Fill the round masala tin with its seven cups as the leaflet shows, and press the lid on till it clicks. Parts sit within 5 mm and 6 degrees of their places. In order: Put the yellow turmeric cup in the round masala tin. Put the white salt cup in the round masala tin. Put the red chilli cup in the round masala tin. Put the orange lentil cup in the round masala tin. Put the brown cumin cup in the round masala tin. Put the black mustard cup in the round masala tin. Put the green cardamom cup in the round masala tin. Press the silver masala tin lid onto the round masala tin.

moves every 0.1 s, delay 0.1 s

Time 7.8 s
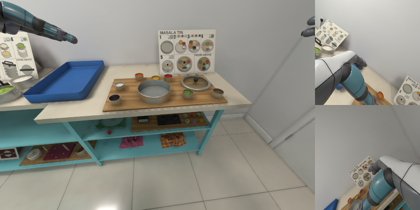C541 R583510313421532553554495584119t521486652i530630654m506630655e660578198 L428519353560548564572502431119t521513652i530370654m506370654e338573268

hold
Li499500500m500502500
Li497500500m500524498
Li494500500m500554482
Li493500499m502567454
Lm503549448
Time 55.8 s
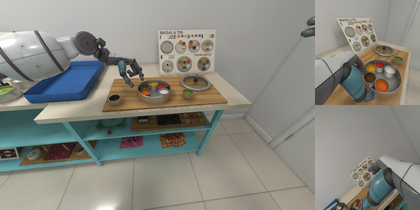C541 R583510313421532552554495584119t521486652i530630654m506630655e660578198 L469574379541587474444501417042t522484653i521399655m509445592e348540296

L454499473506508510500
L457500474506507510500
L460500476506507509500
L469500481504505507500
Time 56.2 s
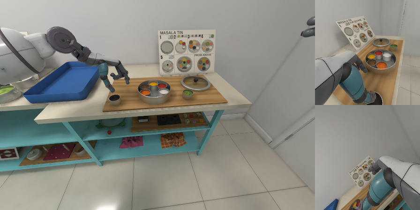C541 R583510313421532552554495584119t521486652i530630654m506630655e660578198 L449574368526594480435501424045t521487653i521397655m509446592e339539281

L480500488502504505500
L492500495
L497500499
hold
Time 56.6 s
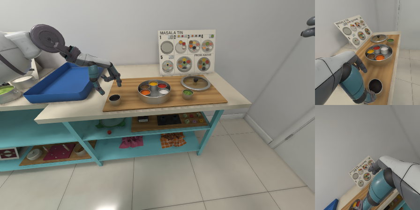C541 R583510313421532552554495584119t521486652i530630654m506630655e660578198 L445574366523595480434500425045t521487653i521397655m509446592e337539277

L500500500
hold
L501501498
L503501495
L504505492
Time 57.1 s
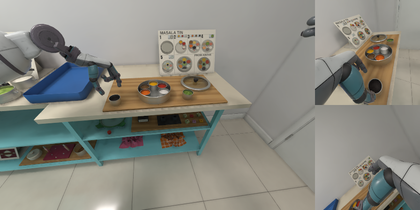C541 R583510313421532552554495584119t521486652i530630654m506630655e660578198 L446575364523595480434500425045t521487653i521397655m509446592e337539277

L505511491
L504519492
L503523494t500497500
L502521497t500494500i500504500
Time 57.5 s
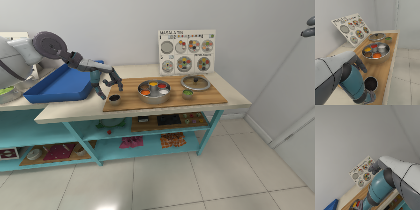C541 R583510313421532552554495584119t521486652i530630654m506630655e660578198 L447582361523595480434500425044t521486653i521397655m509446592e336540275

L501515499t500494500i500507500
L500508500t500495500i500510500
L500504500500499500500t500496500i500505500
Lt500497500i500505500
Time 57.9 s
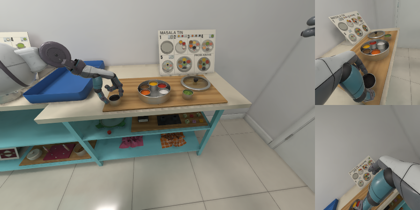C541 R583510313421532552554495584119t521486652i530630654m506630655e660578198 L448585361523595480434500425035t521480653i521405655m509446592e336540275

L500500500500500500500t500502500
Lt501499500i501505499
L500498500t501494500i501508499m500500497
L500493500t501490499i501509499m500501496
L500485500t500490499
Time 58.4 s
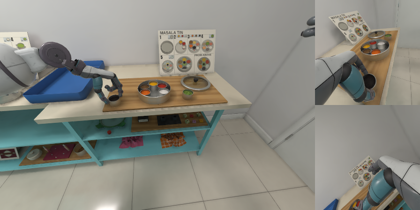C541 R583510313421532552554495584119t521486652i530630654m506630655e660578198 L448585361523595480434500425033t522480653i522408655m509446590e336540275

L500474500t500489499i501510499m500500496
L502466500m500500496
L510468500500503500500m500500496e505493513
L521476502500507500500t500491499m500500496e510492522
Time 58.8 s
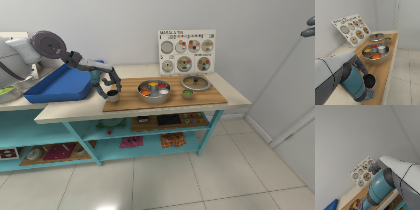C541 R583510313421532552554495584119t521486652i530630654m506630655e660578198 L449573361523595480433500426032t521479653i522408655m509446585e337539277

L535487504500512500500t500493499i501508499m500500496
L546496506499515500500t500494499i501506499
L553500506499517500500t500495499i501505499m500499498
L554501506500517500500m500499500
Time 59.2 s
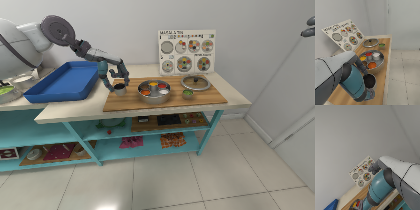C541 R583510313421532553554495584119t521486652i530630654m506630655e660578198 L463569363519595476422500438033t521480653i522408655m509446582e347537294

L554501505500517500500t501492499i501507499m500499501e537499547
L554501505500517499500t501489499i501510499m500499500e541498546
L552501505500517499500m500499498e542499543
L547503505500515499500e541502538
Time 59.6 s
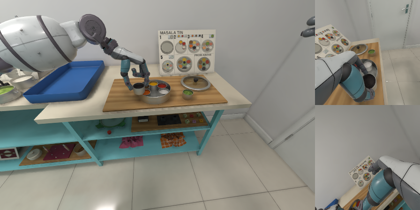C541 R583510313421532552554495584119t521486652i530630654m506630655e660578198 L485570365512595472409500459033t521479653i522408655m509445582e363537313

L535502504501511500500m500500498e531502527
L523500502501507499500t500491499e520499516
L509500500t500492499i501509498m500500499e509500507
Lt500493500i501508499
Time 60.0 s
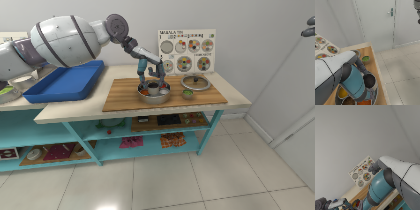C541 R583510313421532552554495584119t521486652i530630654m506630655e660578198 L498571366508595471404500473033t521479653i522408655m509444579e373537321

L499500500500500500500
Lt500490499i501509499
hold
L500502501t500491499i501508499
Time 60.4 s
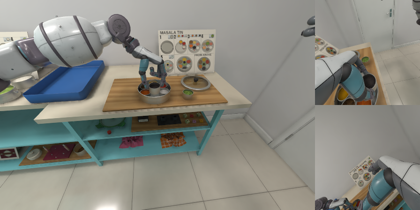C541 R583510313421532552554495584119t521486652i530630654m506630655e660578198 L498570366508595471404500473033t521480654i522408655m509444579e373537321

L500505502t500493499i501507499
L500511503t500494499
L500516502i501506499m500500501
L500518501m500501502
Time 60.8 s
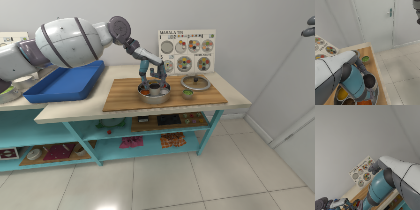C541 R583510313421532552554495584119t521486652i530630654m506630655e660578198 L498574367508595471404500473034t521480653i522408655m509444579e373539321

L500517500t501490499i501509499m500500501
L500512500t501489499i501510499
L500508500m500499499
L500503500
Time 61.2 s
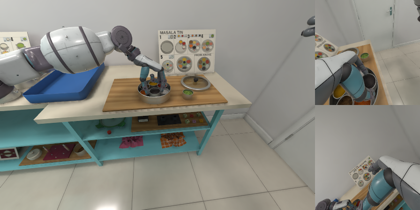C541 R583510313421532552554495584119t521486652i530630654m506630655e660578198 L498580367508595471404500473033t521479653i522408655m509444580e373541321

Lt500491499m500500499
Lt500493499i501508499
Li501507499
Lt500495499i500505499
Lt500498500i500502500
Lt500500501i500499500
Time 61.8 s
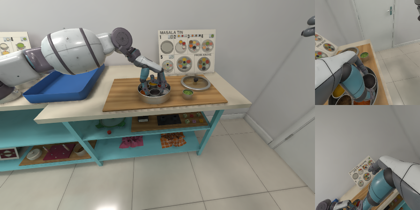C541 R583510313421532552554495584119t521486652i530630654m506630655e660578198 L498580367508595471404500473034t521480653i522407655m509444579e372542320

Lt500501500
Li500499500
Lt500501500i500499500
L500499500t500503500i500495500m500501505
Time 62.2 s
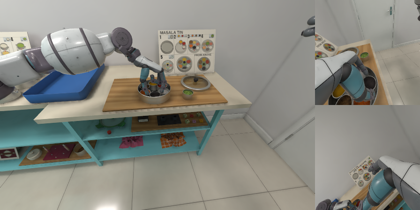C541 R583510313421532552554495584119t521486652i530630654m506630655e660578198 L498580367508595471404500473035t521481653i521406655m509444579e372542320

L501493500500499500500t500502500i500496500m500500507
L503486501500498500500t501500500m500500507
L509485502498494499500m500500507e504491503
L515488504497490497500t500501500i500498500m500501506
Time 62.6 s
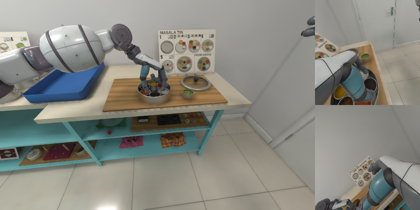C541 R583510313421532552554495584119t521486652i530630654m506630655e660578198 L500575367511595470405500468038t522482653i521403655m509445588e373539321

L521494506495485496500t500504500i500495500m500501506
L525498508495483496500t500505500i500495500
L527501508495482496500
L528501508495481495500t500502500
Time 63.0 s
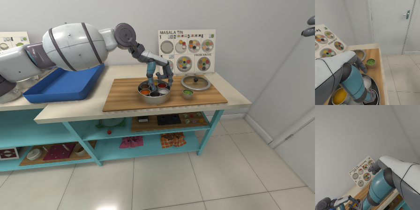C541 R583510313421532552554495584119t521486652i530630654m506630655e660578198 L511574370523591467416502446045t522487653i521398655m509446593e376539323

L528501507495480495500e506495504
L528501507495481495500e508492505
L528501507495481495500
L528501507495481495500
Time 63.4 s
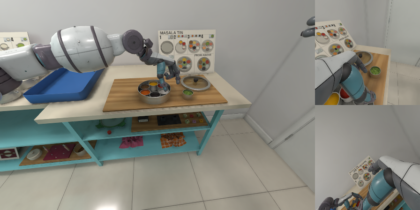C541 R583510313421532552554495584119t521486652i530630654m506630655e660578198 L522575373536587468431502428045t521487653i521397655m509446593e380537326

L527502506495481495500
L525501505495483495500
L519501504497487496500
L513500503498491498500
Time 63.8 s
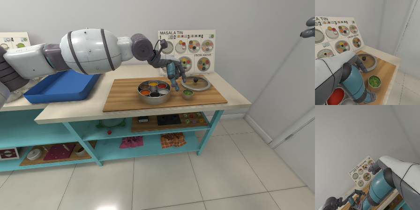C541 R583510313421532552554495584119t521486652i530630654m506630655e660578198 L532575376549583471449500414045t521487653i521397655m509446593e384536328

L506501502499495499500
hold
hold
hold
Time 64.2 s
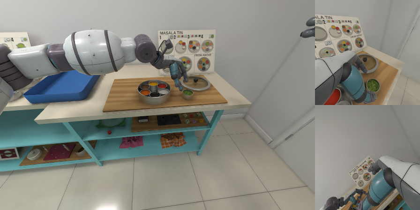C541 R583510313421532552554495584119t521486652i530630654m506630655e660578198 L534575376551582473453500412045t521487653i521397655m509446593e385536329

L506505497e503499502
L512512494e509499505
L515520493
L514522494t500498500i500501500
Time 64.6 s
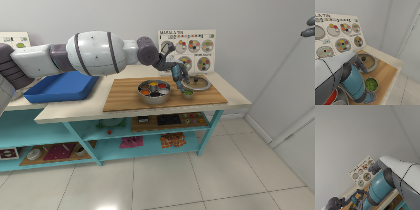C541 R583510313421532553554495584119t521486652i530630654m506630655e660578198 L538580374551582473453500412045t521487653i521397655m509446593e388536330

L509522496t500495500i500504500
L503516498t500491500i500508500
L500508500t500496500i500505500
Lt500496500i500503500m500500499
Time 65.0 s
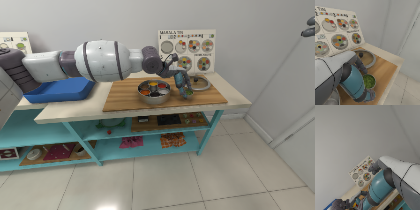C541 R583510313421532552554495584119t521486652i530630654m506630655e660578198 L540585373551582473453500412036t522480654i521404655m509446593e390539331

Lt500492499i501507499m500500496
Lt500490499i501509499
Lt501491499i501509499m500500496
L500499500t501491499i501509499m500500496
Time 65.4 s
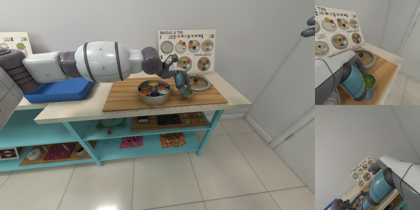C541 R583510313421532552554495584119t521486652i530630654m506630655e660578198 L540585373551582473453500412031t522477653i522406655m509446588e390539331

L500494500t501490499i501509499m500500496
L500487500i501510499m500500496
L499475500m500500496e499486499
L498467500500499500500
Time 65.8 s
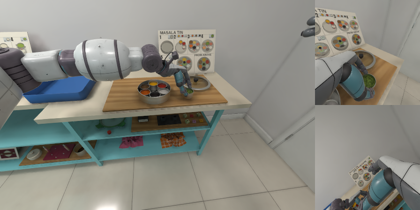C541 R583510313421532552554495584119t521486652i530630654m506630655e660578198 L540581373551582473453500412031t522477653i522406655m509446584e389537331

L492466500501497500500m500500496
L483476501500494500500
L470486504500489500500
L460495505500485500500i501509499m500499498e470494481
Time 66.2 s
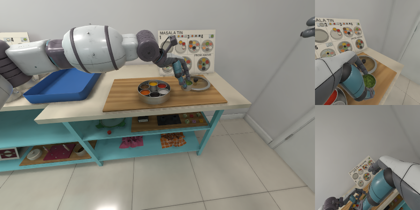C541 R583510313421532552554495584119t521486652i530630654m506630655e660578198 L533570374553582478461500408031t522477653i522406655m509446580e384533328

L453499505500483500500
L451499505500483501500
L451501506500483501500
L452502506500482500500e469502475
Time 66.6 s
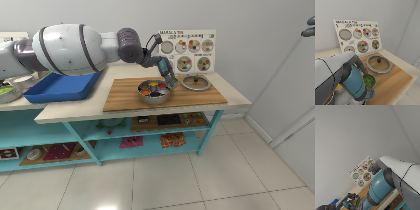C541 R583510313421532552554495584119t521486652i530630654m506630655e660578198 L511570377557582493488501401032t522477653i521406655m509445579e370533318

L454503505499483500500e473500476
L459502504499485501500
L470501503500489501500
L481502502500493501500
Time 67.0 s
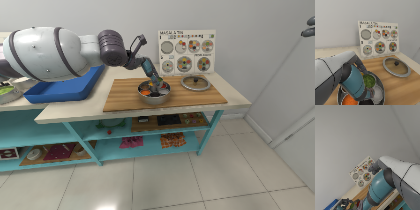C541 R583510313421532552554495584119t521486652i530630654m506630655e660578198 L497571380558582504506500400032t522477653i521406655m509445579e360534310

L492501502500497501500
hold
hold
L500500499
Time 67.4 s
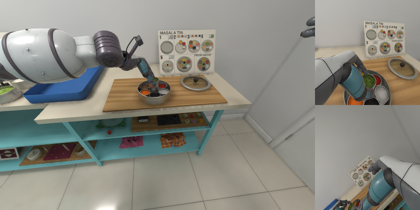C541 R583510313421532552554495584119t521486652i530630654m506630655e660578198 L495571380557582505509500400032t522477653i521406655m509445579e359534308

hold
L500502500
L501506500
L501512500
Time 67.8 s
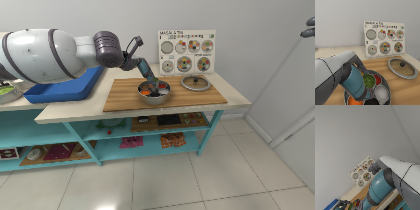C541 R583510313421532552554495584119t521486652i530630654m506630655e660578198 L495573380557582505509500400032t522477653i521406655m509445579e359535309

L500517499
L500520500
L500519500500499500500e501504501
L500514500
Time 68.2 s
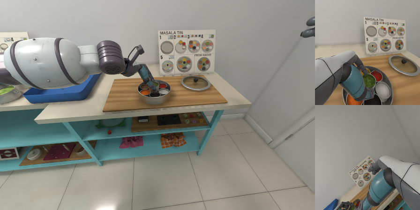C541 R583510313421532552554495584119t521486652i530630654m506630655e660578198 L495580380557582505509500400032t522477653i521406655m509445579e359537309

L500509500
hold
hold
hold
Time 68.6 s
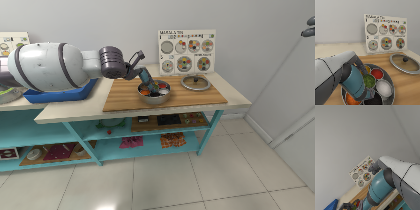C541 R583510313421532552554495584119t521486652i530630654m506630655e660578198 L495582380557582505509500400032t522478653i522406655m509445579e359537309

L500500500t500495499i501505499
Lt500501500i500501500
Li500499500
hold
Lt500501500i500499500
L500499500i500499500
L501493500t500503500i500497500m500501506
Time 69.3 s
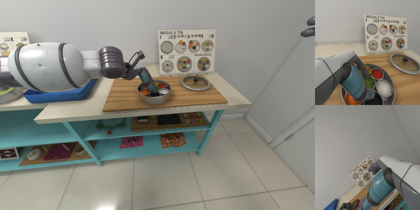C541 R583510313421532552554495584119t521486652i530630654m506630655e660578198 L495582380557582505509500400034t521479653i521405655m509445579e359537309

L503486501i500498500m500502509
L511483505m500501511
L522484510500499499500t500497500i500502500m499500509
L536491516t500494500i500505500e531493528
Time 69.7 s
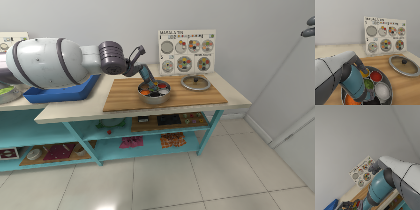C541 R583510313421532553554495584119t521486652i530630654m506630655e660578198 L498576381557582506510500400037t521481653i521403655m509446589e363536312

L545497521e539493533
L550500523t500495500i500505500
L551500523500499499500t500500499i500501500
L550501523t500497499i500505499m500500499e547501530
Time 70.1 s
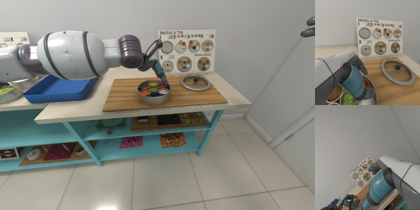C541 R583510313421532552554495584119t521486652i530630654m506630655e660578198 L519575391558581506510499401028t521475653i522408655m508446592e380534326

L550501523501499498500t501500500i500502500m500500501e548499527
L550500523t500501500i500501500
L550501523501498499500t500497500i500503500m500499500
L548501523t499500500i500501500m500499501e550502520
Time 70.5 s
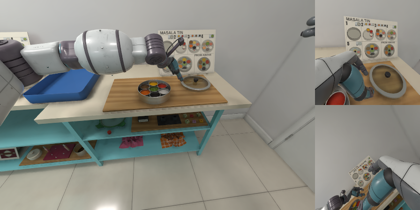C541 R583510313421532552554495584119t521486652i530630654m506630655e660578198 L539575400559581506512499401027t522475653i522410655m508446592e400534336

L544501521501499499500t500499500i500502500m500499500e546499516
L533500516501499499500t500496500i500505500m500500499
L521499510t500501500i500501500m500500501
L509500505t500497500i500504500m500500499
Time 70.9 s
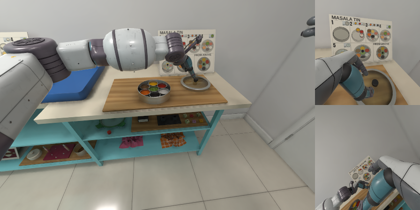C541 R583510313421532552554495584119t521486652i530630654m506630655e660578198 L554575407559580507513500401022t522472653i522413655m508446592e415534341

L503499501t500501500i500498500m500500501
L500500500
hold
L501501500
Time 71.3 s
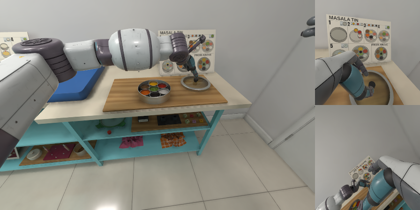C541 R583510313421532552554495584119t521486652i530630654m506630655e660578198 L555575407559580508513500401024t521473653i522412655m508446593e416534341

L505505501
L510511503
L513519504500499499500
L512523503t500499500i500502500e512511503
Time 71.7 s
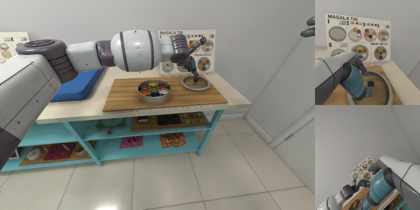C541 R583510313421532553554495584119t521486652i530630654m506630655e660578198 L558579409560580508513500401024t521473653i522411655m508446593e419537342

L508521501t500495500i500505500
L502514501t500492500i501508500
L500508500t500490500i501510500
Lt500490500i501510500
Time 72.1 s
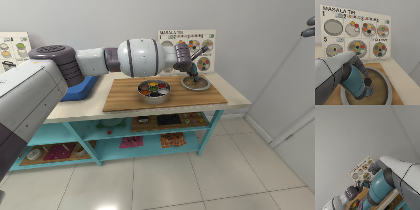C541 R583510313421532552554495584119t521486652i530630654m506630655e660578198 L560585409560580508514500401016t522467653i523417655m508446593e421540342

Lt500498500i500501500
Lt500499499i500504498m500500499
Lt501493497i502510496m500500496
Lt501487496i502516495
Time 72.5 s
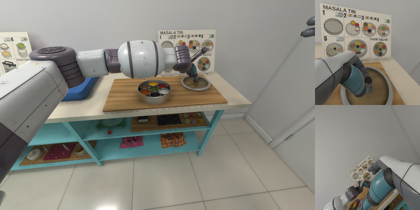C541 R583510313421532552554495584119t521486652i530630654m506630655e660578198 L560585409560580508514500401011t521464653i523420655m508446592e422540342

Li502514496m500500496
L500498500t501486496i502514496m500500496
L500493500m500500496
L499485500m500500496
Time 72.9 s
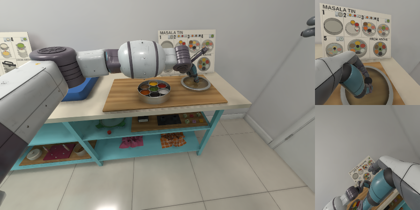C541 R583510313421532552554495584119t521486652i530630654m506630655e660578198 L560585409560580508514500401010t521463652i523422654m508445586e422540342

L499473499m500500496e500485500
L498465499e498479499
L492465496t503486496m500500496
L483474492
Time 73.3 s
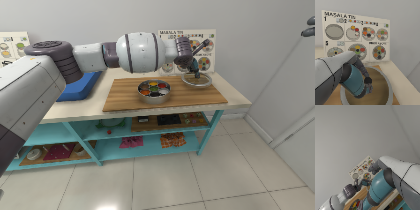C541 R583510313421532552554495584119t521486652i530630654m506630655e660578198 L559574409560580509514500401010t521463652i523422654m509445582e420533342

L470485487
L460494483500501500500t502486497m500499498e459496488
L454499480e454499485
L452499478e452499482
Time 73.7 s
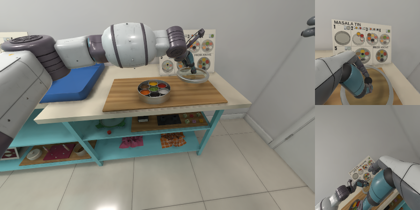C541 R583510313421532552554495584119t521486652i530630654m506630655e660578198 L544569402560580509514501401010t521463653i523422654m509445579e405532337

L452500477e450501479
L451500478499501501500e452499477
L451500478e453502475
L451500478e452503472
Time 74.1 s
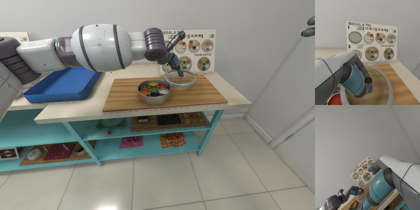C541 R583510313421532552554495584119t521486652i530630654m506630655e660578198 L527569394560580508513500401010t521463653i523422654m509444579e385532328

L452501477e454503470
L452501478500501500500e455502467
L454501479e458502466
L458502481e462502467
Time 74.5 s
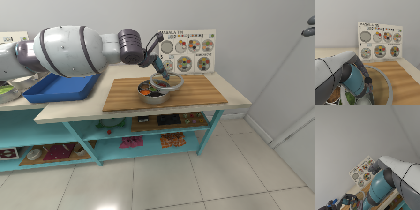C541 R583510313421532552554495584119t521486652i530630654m506630655e660578198 L507569385560580508513501401010t521463653i523422654m509444579e367534316

L469501486
L480500491
L491500496
hold
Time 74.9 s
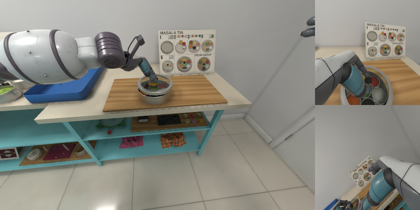C541 R583510313421532552554495584119t521486652i530630654m506630655e660578198 L496570380560580508512501401010t521463653i523422654m509444579e359535308

hold
hold
L500501500
L499503500
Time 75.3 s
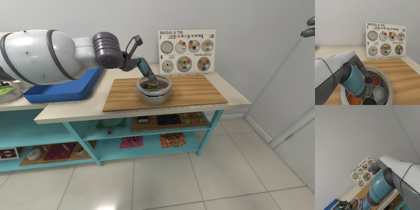C541 R583510313421532552554495584119t521486652i530630654m506630655e660578198 L496570380560580508512500401010t521463653i523422654m509444579e359535308

L499508500
L500510500
L500512500
L500511500
